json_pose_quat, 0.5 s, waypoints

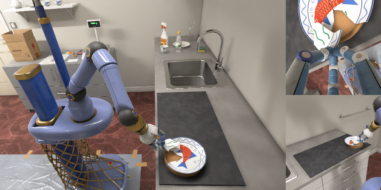R 532 -268 97, 50 17 -85, -78 -33 -53, 0, tips 0 -8 146, 6 4 146, -7 4 145. Base. Camera 523 -814 767, -8 82 -57, 100 5 -7
{"arm": {"position": [0.532, -0.268, 0.097], "rotation": [0.218, -0.800, 0.534, -0.166], "gripper": 0.000, "thumb": [0.000, -0.008, 0.146], "index": [0.006, 0.004, 0.146], "middle": [-0.007, 0.004, 0.145]}, "base": [0.000, 0.000, 0.000]}

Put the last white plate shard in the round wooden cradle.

{"arm": {"position": [0.524, -0.303, 0.074], "rotation": [0.192, -0.733, 0.622, -0.197], "thumb": [0.000, -0.002, 0.143], "index": [-0.001, 0.000, 0.142], "middle": [-0.001, 0.000, 0.142]}}
